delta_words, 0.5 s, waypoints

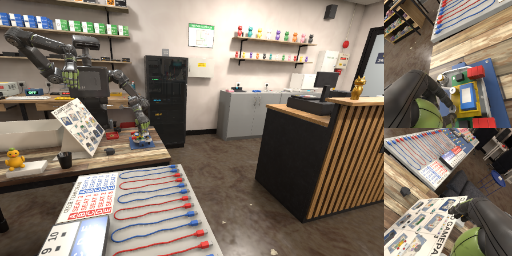R -710 137 1131, 0 100 0, 41 0 -91, 96, tips 15 -12 123, 21 106 124, 4 106 125, -13 107 122, -28 104 102. L -329 439 1152, 0 100 0, -69 0 72, 1, tips 13 -36 123, 16 -60 124, 6 -44 70, -10 -40 62, -21 -39 56. Base. Camera 1244, 1 32 95, 100 -4 0

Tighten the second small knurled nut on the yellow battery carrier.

R right 1 away 1 L right 1 down 1 near 3 cw 47 close 1t504486496i502511497m500500494r500500496l500499497 B500500500
